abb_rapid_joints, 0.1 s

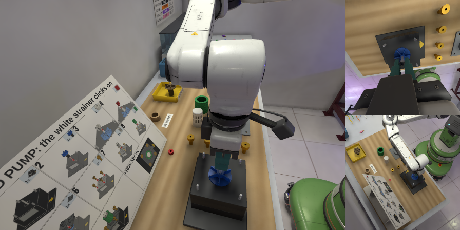R joints 25 89 -104 112 -97 78 -88, 664 197 157, 0 0 -100, -7 -100 0, 15. Torso joints 452. Base. Camera 691 446 494, 23 -74 -63, -97 -21 -10
MoveAbsJ [25.1,88.8,-103.9,112.5,-96.5,77.6,-87.6], vmax, fine, tool0;
g_MoveTo 14.8;
Set_torso [452.2];
Set_base [0.0,0.0,0.0];

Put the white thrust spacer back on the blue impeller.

MoveAbsJ [24.9,88.3,-104.7,112.1,-97.3,77.1,-87.7], vmax, fine, tool0;
g_MoveTo 9.1;
